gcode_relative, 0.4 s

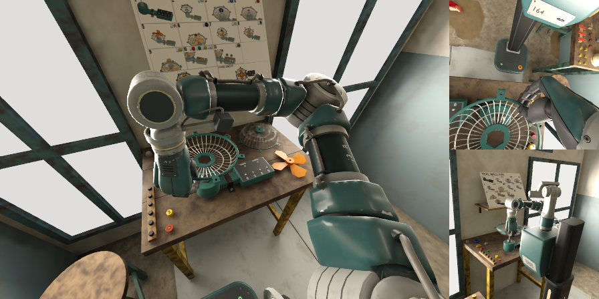R 322 -37 190, 49 -27 -83, -73 39 -56, 0, tips 15 39 124, 24 54 125, 6 53 124, -10 42 56, -22 42 51. Base. Head -21 43. Camera 69 -31 498, 71 -26 -66, -36 -93 -2

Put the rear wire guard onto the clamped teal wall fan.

G91 G1 X-4.1 Y0.4 Z-11.9
